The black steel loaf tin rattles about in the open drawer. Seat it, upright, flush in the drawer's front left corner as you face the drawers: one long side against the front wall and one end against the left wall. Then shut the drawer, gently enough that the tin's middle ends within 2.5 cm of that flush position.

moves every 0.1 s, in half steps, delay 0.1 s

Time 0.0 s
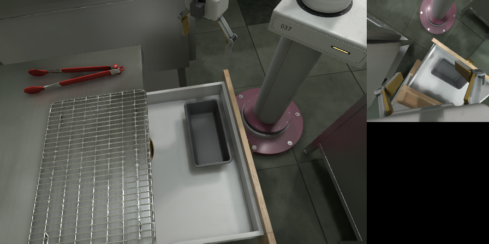C562 R507632385500600500579500439144

hold
R501506492500504500500
R502516480499508502500
R507532458499518504500
R511552434496528505500
R515568414496536507500
R515578402493542508500
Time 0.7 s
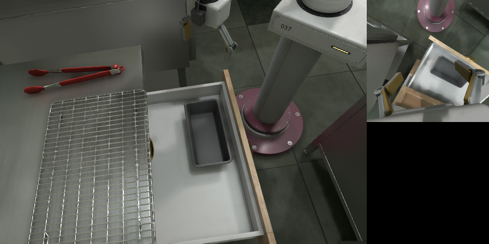C562 R508636380499600500575501433144

R516582396493544510500
R517582394493546510500
R518580397493544508500
R516578398493544508500
R515576402493542508500
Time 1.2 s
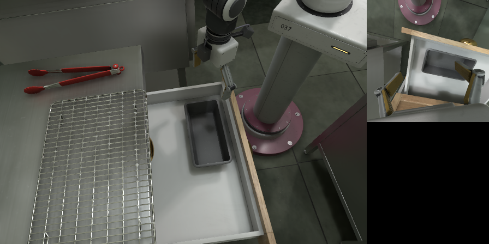C562 R510652361492600498552502415144

R515572406493540508500
R516570411493538508500
R514566416493536508500
R513564420495534509500
R511552434496530507500
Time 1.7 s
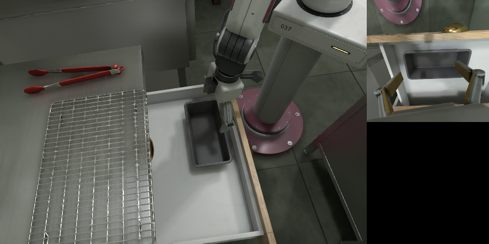C562 R513666343486599498528502404144

R510538451496522505500
R505522470
R502510486497506501500
R500504494
hold
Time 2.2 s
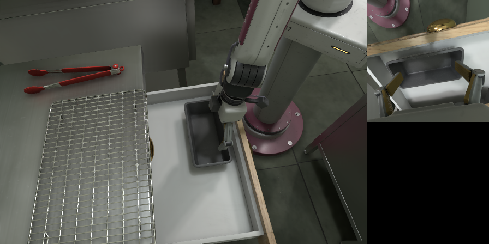C562 R515673333483598498514500401144

hold
hold
R498518499
R494538500
R490566499
R489582496
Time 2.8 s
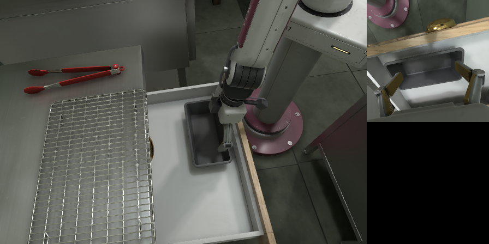C562 R514676333483598498513500401144

R497578491
R507562483
R517536472
R525518460
R526506437
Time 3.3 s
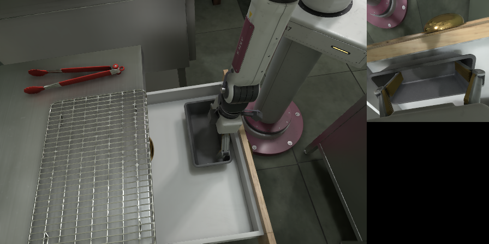C562 R514689331483598498513500401144

R529502415
R531500397
R534500387
R535500383
R536500381
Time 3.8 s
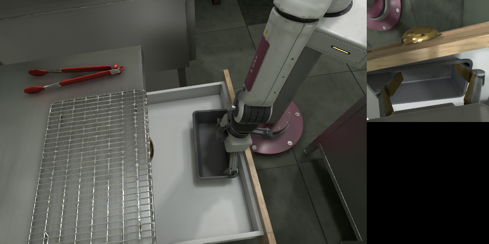C562 R520689316482598498513500401144

R534500381
R533500383
R531500390
R528500398
R524500413
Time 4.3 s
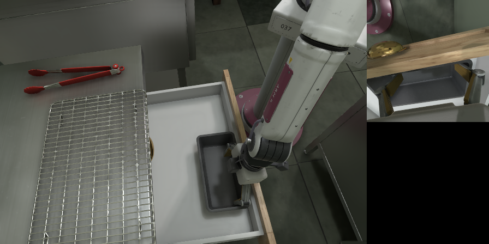C562 R526689293483598498513500401144

R518500430
R515500448
R511500459
R508500467
R507500473
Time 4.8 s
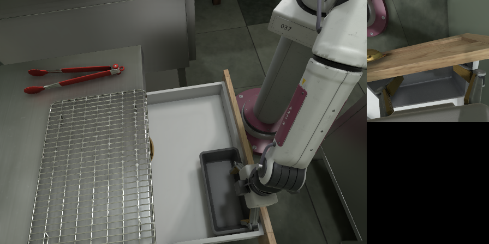C562 R529689280483598498513500401142

R505500478
hold
hold
hold
hold
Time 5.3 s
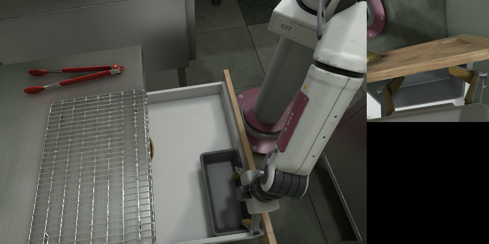C562 R530690277483599498512500401138

hold
R494496506
R485492520
R483476528501498504500
R482454530504498508500
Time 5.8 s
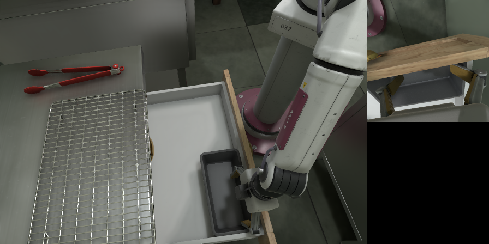C562 R529689278483598497513499401142

R490418526504498514500
R497388524507498519500
R509380532507498523500
R521392545509498524500
R541424570509498526500
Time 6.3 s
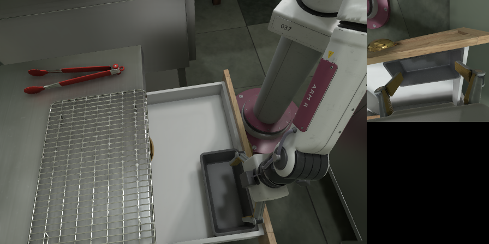C562 R528672284473596499515504401144

R561454593509498526500
R573478612509498526500
R581492620509498526500
R579504620509498526500
R572518615508498528500
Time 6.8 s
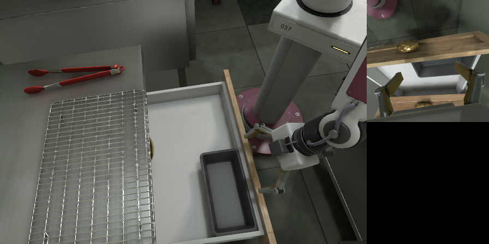C562 R540664302457590504515511402144

R549548597508498528500
R525578579507498525500
R501602557507498523500
R487610540506498521500
R482600524505500516500
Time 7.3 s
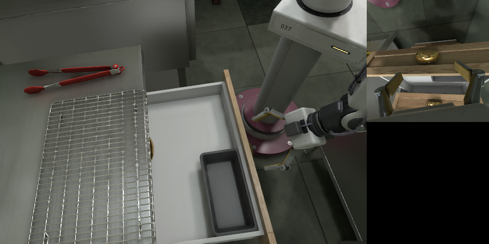C562 R547676319441581507514519403144

R482586511
R484566503501500504500
R487552502
R492532499
hold
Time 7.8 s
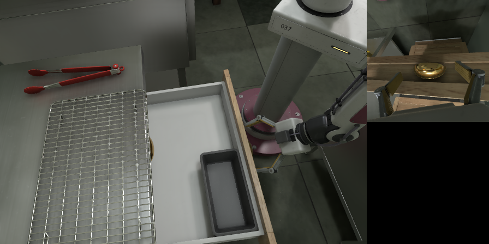C562 R544690321437577509513521403144

hold
R500502500
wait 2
R500500500500500500460
R500500500500500500460
R500500500500500500460
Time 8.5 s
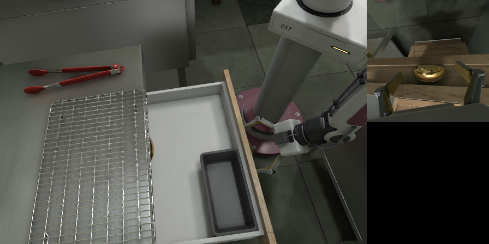C562 R544692321437577508513521403144

R500500500500500500460
R500500500500500500460
R500500500500500500460
R500500500500500500460
R500500500500500500490
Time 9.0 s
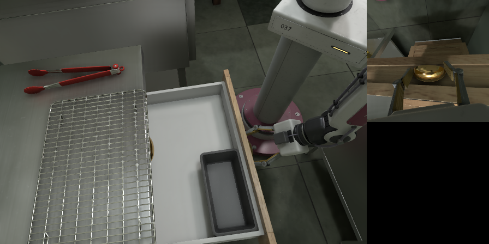C562 R544692321437577508513521403093

R494500500500500500490
R484500499500500500490
R459500495
R428500490
R397500486
R375500483
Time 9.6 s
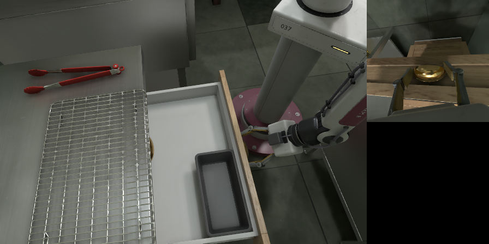C562 R538692320437577508513521403093

R361500481
R353500480
R351500480
R351500480
R351500480
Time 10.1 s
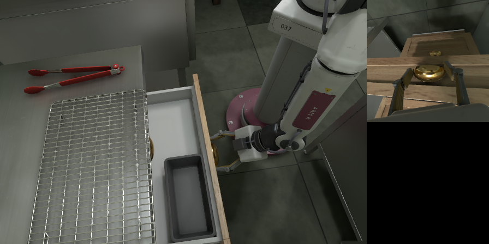C562 R511692317437577509513522403093

R351500480
R353500480
R359500480
R371498482
R390498484
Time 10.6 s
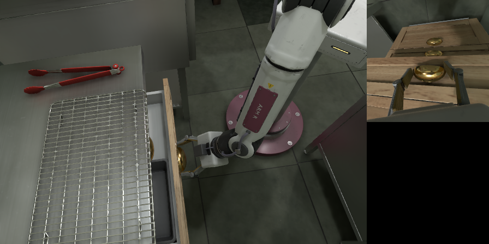C562 R483692313437577510513522403093

R409498488
R432498491
R448498492
R460498494
R466498495
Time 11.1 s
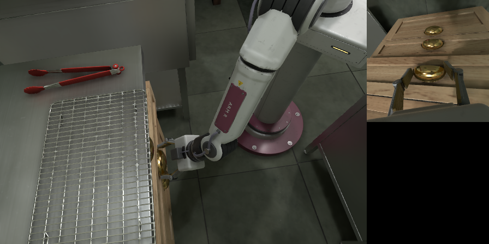C562 R469692311437577510513522403093

R472498495
R482498496
R492498499
R496498499
hold
hold
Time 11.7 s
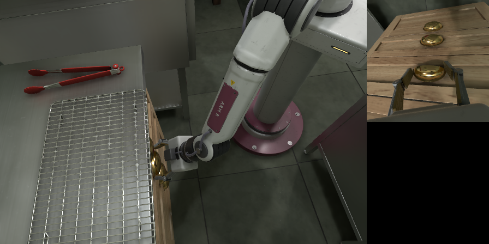C562 R464692311437577509513522403092

hold
R496498499497500501540
R496498499497500501540
R496498499497500501540
R496498499497500501540
R500500500497500501540
R503500499498500499516
hold
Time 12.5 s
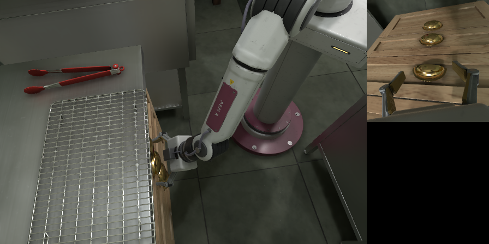C562 R463692311437577509513521403133

hold
hold
hold
R510494501
R526486504
R553470506
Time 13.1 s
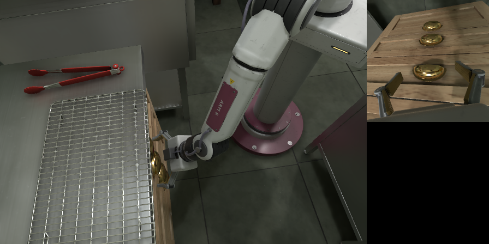C562 R464692311437577508513521403144

R579454510
R598440515
R606434515
R598442517
R578454512
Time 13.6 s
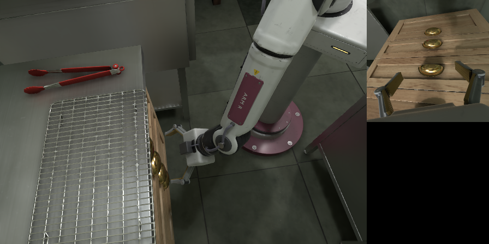C562 R478683312437577507513520403144

R552470508
hold
hold
hold
hold
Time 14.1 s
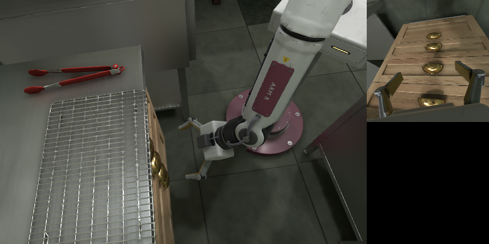C562 R488677314437577508513520403144

hold
hold
hold
hold
hold
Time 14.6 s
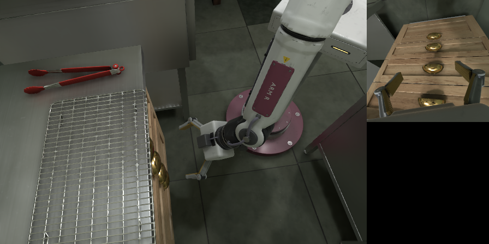C562 R488677314437577508513521403144

hold
hold
hold
hold
hold
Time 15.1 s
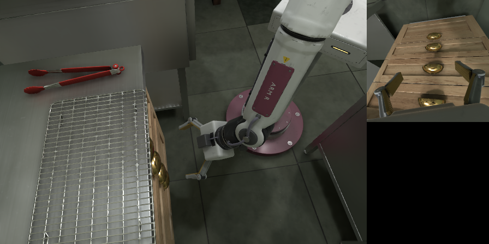C562 R488677314437577508513521403144

done
